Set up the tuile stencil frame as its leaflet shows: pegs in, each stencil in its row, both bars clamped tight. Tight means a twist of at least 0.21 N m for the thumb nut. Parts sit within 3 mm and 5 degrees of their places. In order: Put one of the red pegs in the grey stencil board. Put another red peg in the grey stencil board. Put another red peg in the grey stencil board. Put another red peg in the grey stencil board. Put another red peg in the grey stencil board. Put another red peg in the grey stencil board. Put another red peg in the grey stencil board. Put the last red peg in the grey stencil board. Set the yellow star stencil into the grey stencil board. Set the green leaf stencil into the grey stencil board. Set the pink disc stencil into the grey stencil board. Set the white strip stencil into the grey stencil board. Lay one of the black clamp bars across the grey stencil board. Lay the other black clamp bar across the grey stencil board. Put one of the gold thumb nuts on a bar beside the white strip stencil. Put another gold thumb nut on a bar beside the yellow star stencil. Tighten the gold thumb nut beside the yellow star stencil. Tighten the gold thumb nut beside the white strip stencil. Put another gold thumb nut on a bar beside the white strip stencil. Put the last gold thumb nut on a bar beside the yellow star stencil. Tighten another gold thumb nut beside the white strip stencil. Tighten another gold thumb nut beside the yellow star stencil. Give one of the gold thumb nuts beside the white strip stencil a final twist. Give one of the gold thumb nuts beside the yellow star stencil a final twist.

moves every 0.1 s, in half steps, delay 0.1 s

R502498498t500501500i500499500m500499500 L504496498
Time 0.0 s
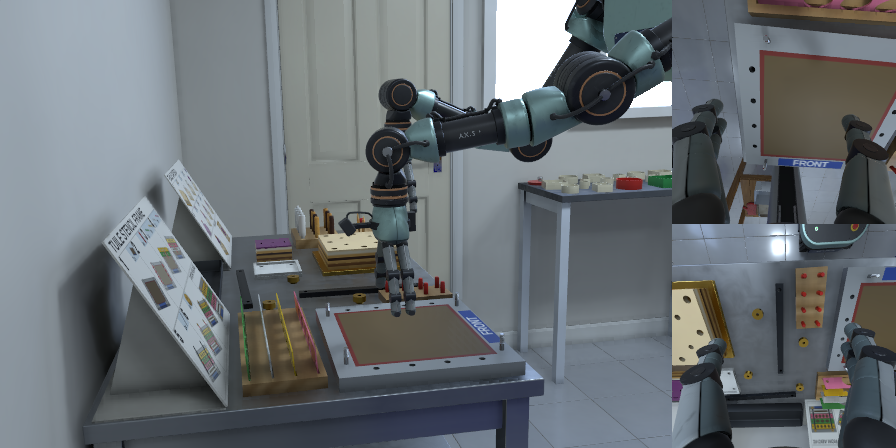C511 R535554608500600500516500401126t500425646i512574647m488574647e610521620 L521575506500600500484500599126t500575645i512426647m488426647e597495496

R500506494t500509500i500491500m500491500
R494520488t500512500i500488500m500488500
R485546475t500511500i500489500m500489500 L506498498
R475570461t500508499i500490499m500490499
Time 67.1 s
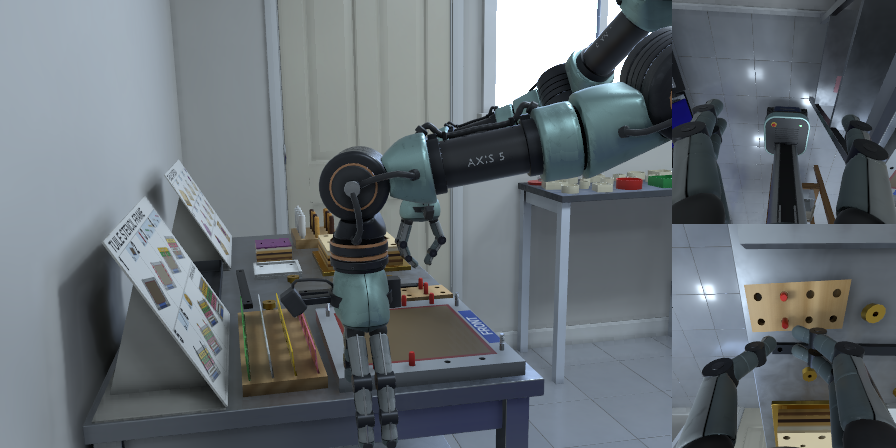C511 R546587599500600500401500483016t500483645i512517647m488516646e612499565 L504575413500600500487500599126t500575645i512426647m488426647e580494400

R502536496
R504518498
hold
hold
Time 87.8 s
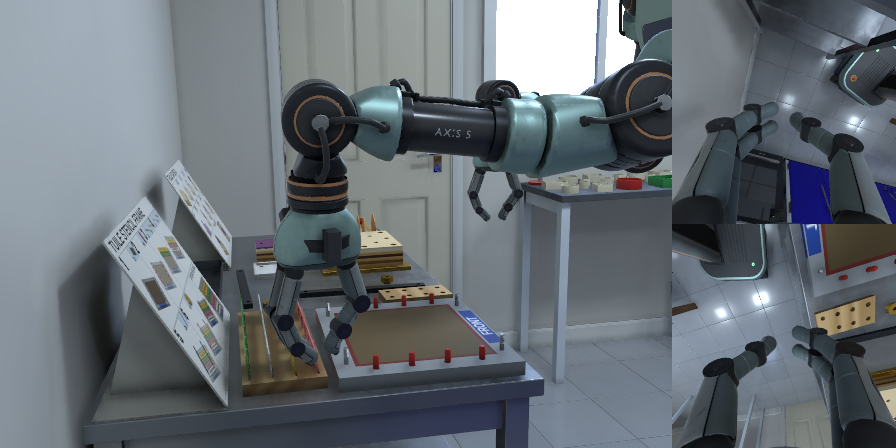C511 R582557580499600500401499511017t500483646i512517647m488516646e657525587 L492558412496600509592500539012t500515645i512486646m488486646e574503415

L503490522498502500500 B511449459
B512443454
B512439450
B510442452
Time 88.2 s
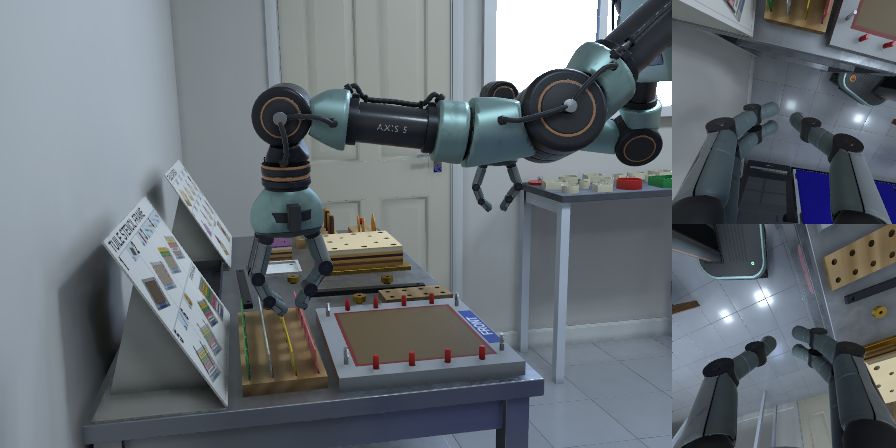C511 R591558612499600500403499523017t500483646i512517647m488516646e666524607 L482558457498600508596500527012t500515645i512486646m488486646e565503444

B509450459
B507462468
B505477480
B502491491
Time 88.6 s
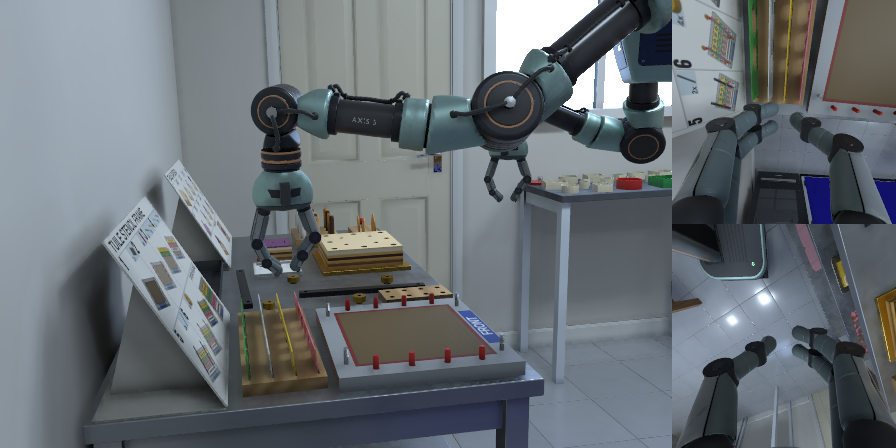C511 R605557638499600500406499533017t500483646i512517647m488516646e679524626 L479557495498600508599500516012t500515645i512486646m488486646e559503477

hold
hold
hold
hold
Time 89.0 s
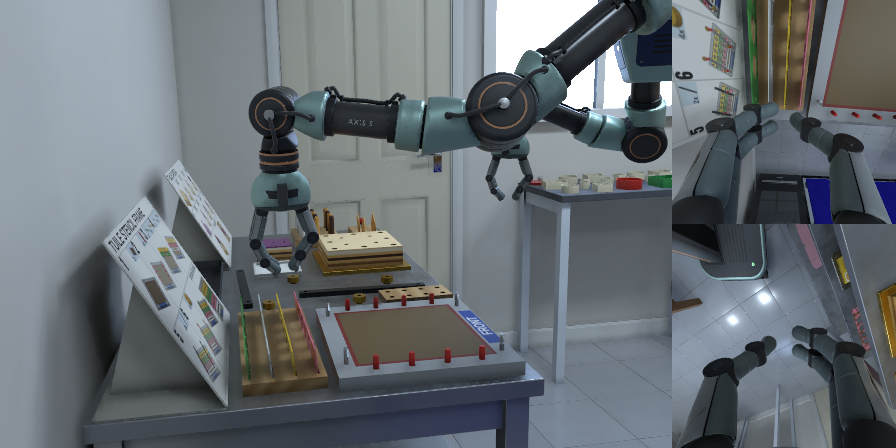C511 R605557638499600500406499534017t500483646i512517647m488516646e680525628 L478558496499600509599500516012t500515645i512486646m488486646e558503481

hold
R504502506
R502510500e496512500 L502508500e498508502
R500524496e496528500 L502526496e498524502
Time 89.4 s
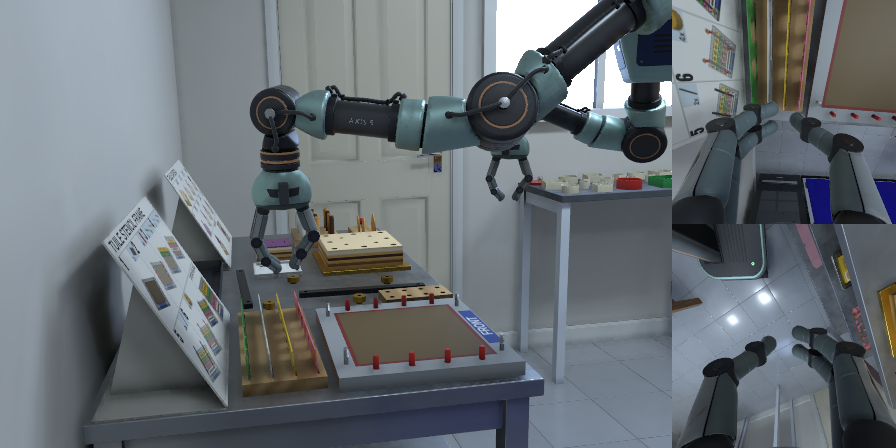C511 R605558639499600500406499534017t500483646i512517647m488516646e681524628 L478558497499600509599500516012t500515645i512486646m488486646e558503481

R502540496e498542498 L502542496e498538502
R502550498e498546494 L502550498e498542504
R502552500e498546492 L502550500e498542504
R502546502e498544496 L502544500e498540502
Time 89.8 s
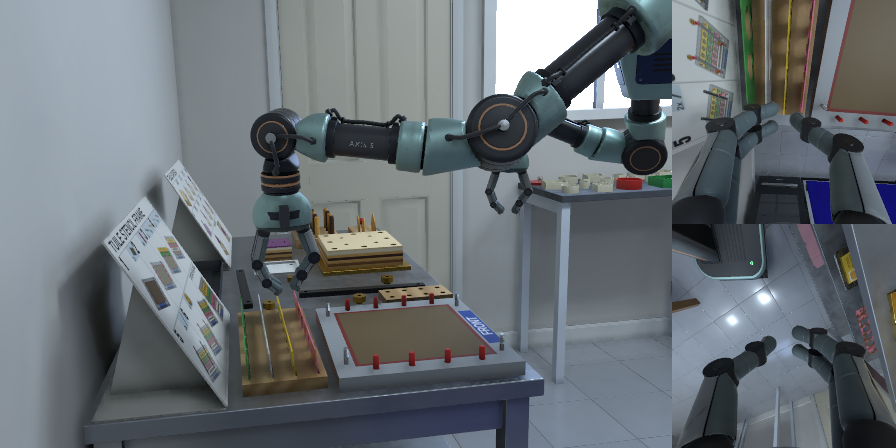C511 R605567639499600500406499534017t500483646i512517647m488516646e681532627 L478568497499600509599500516012t500515645i512486646m488486646e558510481

R504538500e498542500 L502538500e498540502
R504538498e498544502 L502538498e498542502
R502534498e496544504 L502532498e498542500
R502522500e494536508 L502520498e498534500
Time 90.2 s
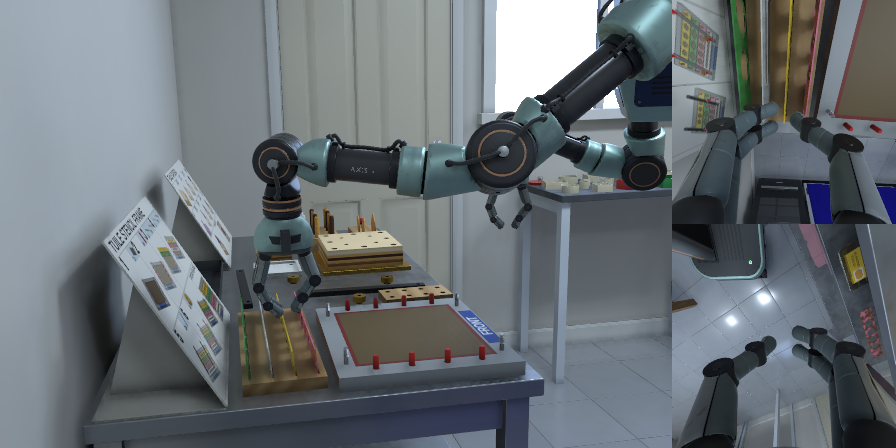C511 R605576639499600500406499534017t500483646i512517647m488516646e681541627 L478576497499600509599500516012t500515645i512486646m488486646e558519481

L502506500
hold
hold
hold
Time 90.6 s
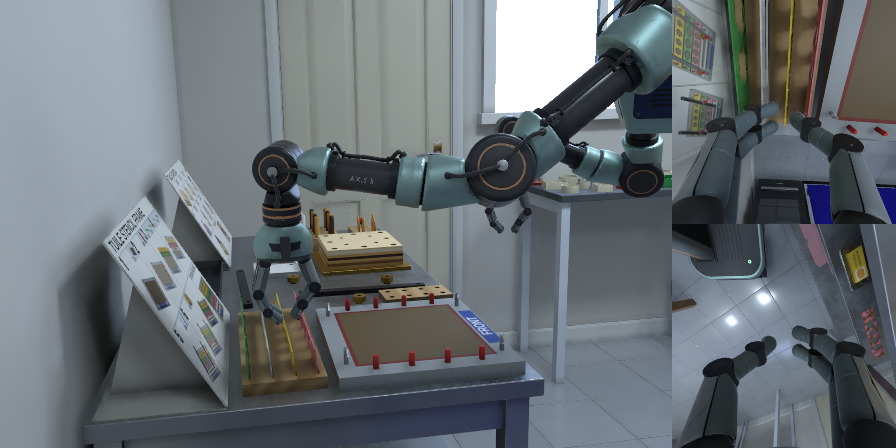C511 R605577639499600500406499534017t500483646i512517647m488516646e680545628 L478578497499600509599500516012t500515645i512486646m488486646e558523481

hold
Rt500497501i500502501m500502501
Rt500485504i500514504m500515504
Rt500467505i500532504m500532504
Rt500452500i500548500m500549500
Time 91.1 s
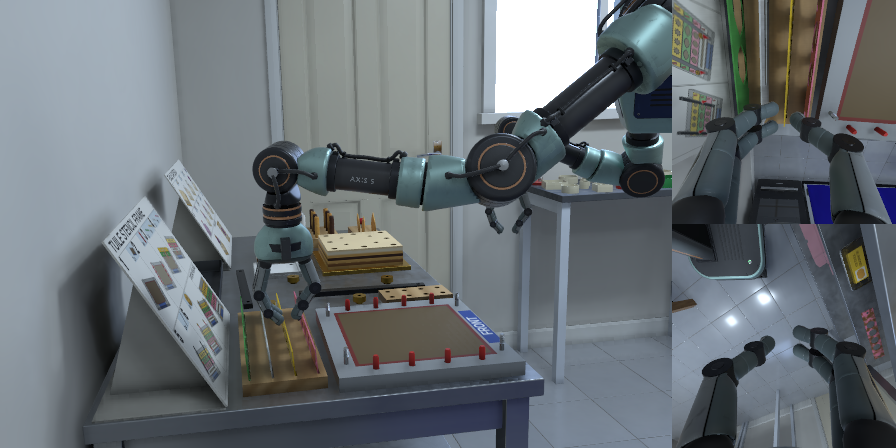C511 R605578639499600500406499534024t500479647i512520648m488520648e680545628 L478578497499600509599500516012t500515645i512486646m488486646e558523481

Rt500457496i500540497m500540497
Ri500529495m500528495
Rt500487496
hold
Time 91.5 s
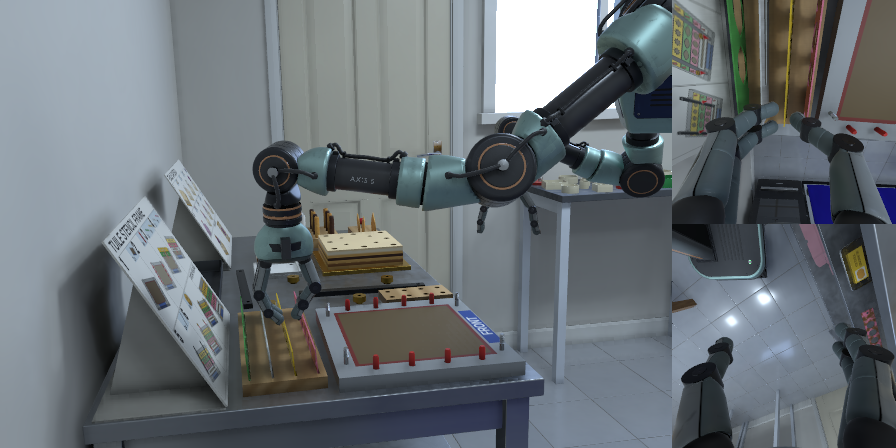C511 R605578639499600500406499534121t500429647i512568648m488568648e680545628 L478578497499600509599500516012t500515645i512486646m488486646e558523481

hold
Rt500499500 L506512502
Rt500501500m500501500 L508528504
Rt500501500 L510546506
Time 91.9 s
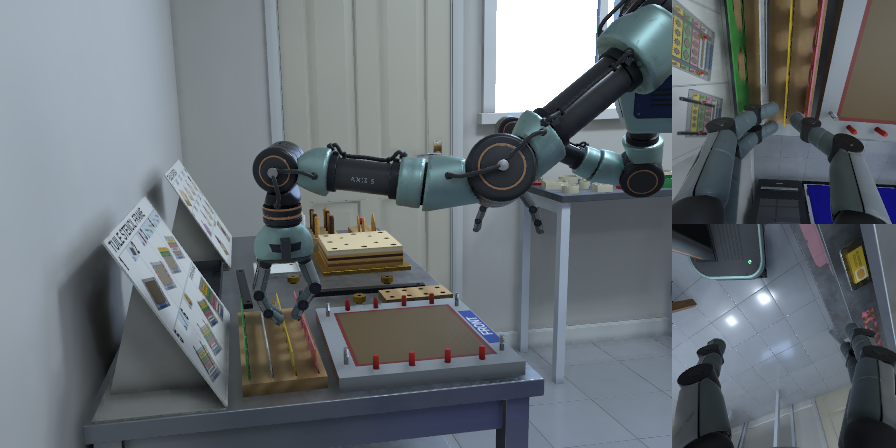C511 R605578639499600500406499534126t500424645i512574647m488573647e680545628 L478579497499600509599500516012t500515645i512486646m488486646e558523481

L506552504
L506548502
L504536502
L502520500
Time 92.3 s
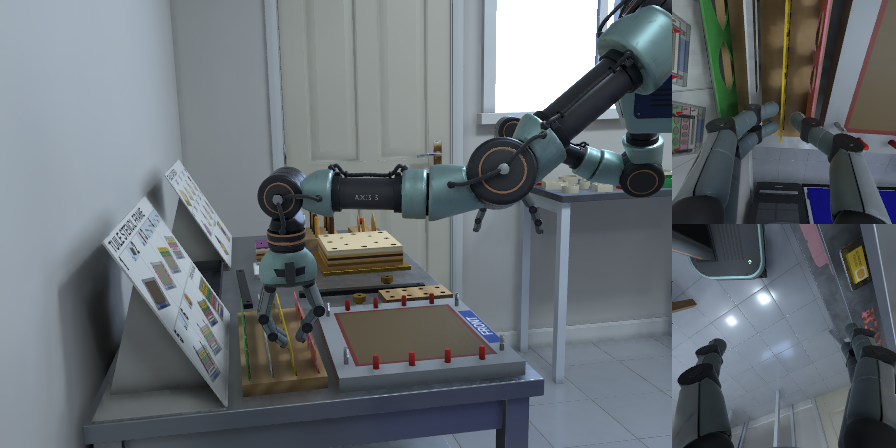C511 R605578639499600500406499534126t500425645i512574647m488574647e680545628 L479589498499600509599500516012t500515645i512486646m488486646e559525483

L502506500
hold
hold
Rt500509500i500492500m500491500 Lt500496500i500504500m500504500
R502496500t500513500i500488500m500488500
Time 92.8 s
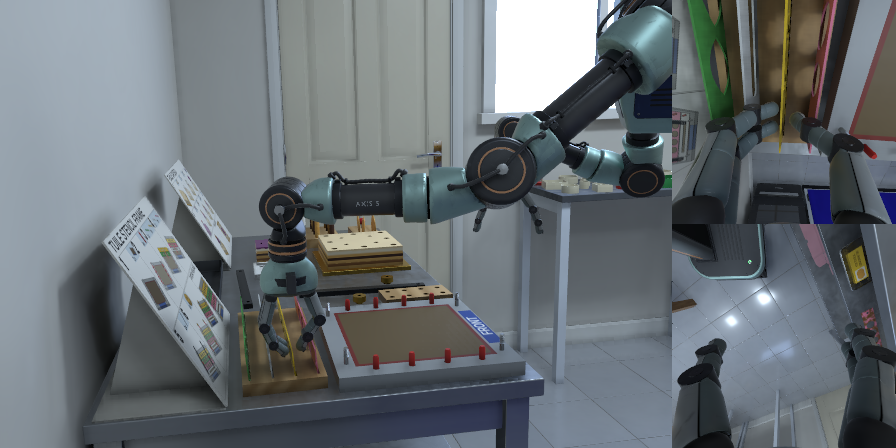C511 R605578639499600500406499534126t500425645i512574647m488574647e680545628 L479592498499600509599500516012t500515645i512486646m488486646e559525484

R502494500t500512500i500489500m500489500 Lt500496500i500504500m500504500
R502494500t500508500i500489500m500489500 Lt500496500i500504500m500504500
R502494498t500506500i500489500m500489500 Lt500496500i500504500m500504500
R502494498t500505500i500489500m500489500 L502496498t500496500i500504500m500504500
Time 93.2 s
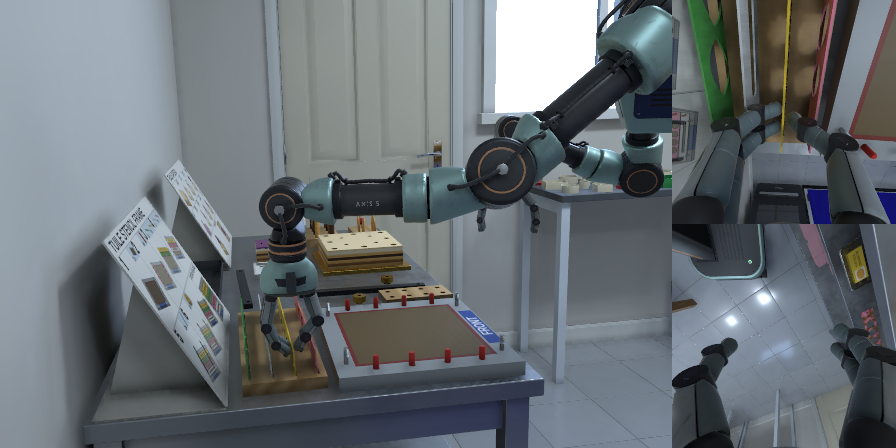C511 R605577639499600500406499534104t500439646i512561647m488560647e680545629 L479592498499600509599500516003t500510645i512490646m488490646e559525484

R502494500t500506500i500489500m500489500 Lt500500501i500502500m500502500
R502494500t500507500i500489497m500489497 Lt500492496i500506497m500506497
R502494500t500507500i500489493m500489493 Lt500484491i500512494m500512494
Rt500508500i500488487m500488487 L502494500t500478486i500516491m500516491
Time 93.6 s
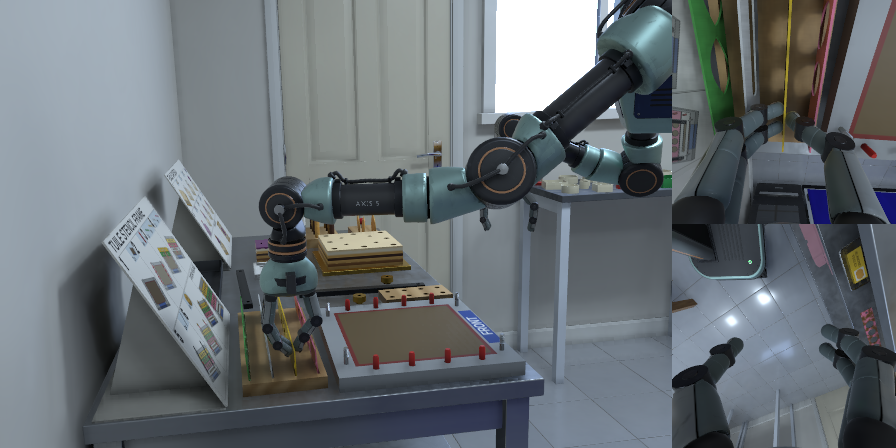C511 R605576639499600500406499534083t500446646i512547646m488546646e680545629 L479592498499600509599500516000t500509646i512493647m488493647e559525483

R502504500t500508497i500495493m500495493 L504478500t500480488
R502510500t500509493i500496493m500496493 L504454500t500480488i500516492m500516492
R504508498t500509490i500498496m500498496 L502422500t500480489
L502396500
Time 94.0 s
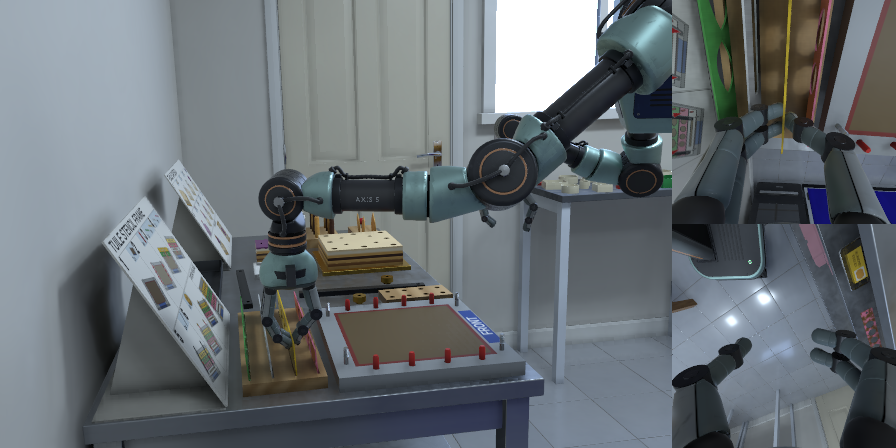C511 R605577639499600500406499534062t500456643i512536636m488535636e680545629 L479588498499600509599500516000t500507644i512493646m488494645e559525482

Rt500504494 L504388502
R498498500t500503495 L506396506500500498500
R486492500500494506500t500503499i500499500m500499500 L513418524502500494500
R468482495500488514500t500504502i500496499m500496499 L522442547506498490500
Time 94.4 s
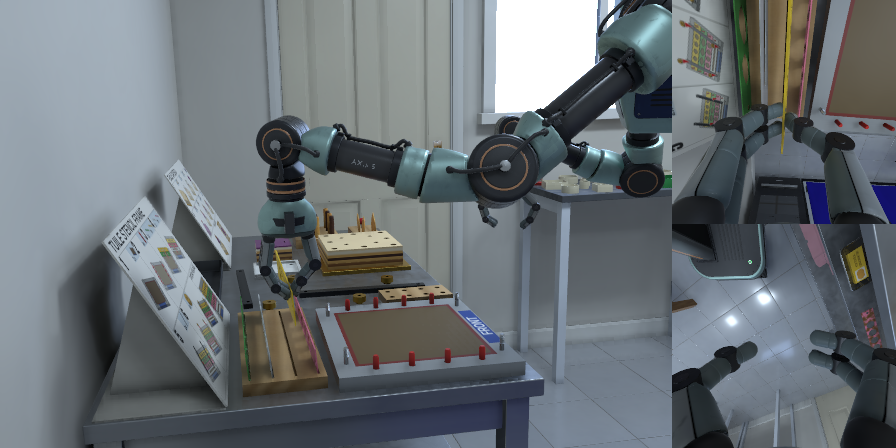C511 R605577639499600500406499534052t500464633i512533632m488533632e680545628 L480566499498600509599500516000t500507644i512494646m488494645e558523480

R440464490499478524500t500500499i500500499m500500499 L533470577510498486500
R416450485499470532500t500500498i500501500m500501500 L541484601513498484500
R400442485501466538500t500499497 L542494617515496484500
R396440484503466540500 L540496623516494487500
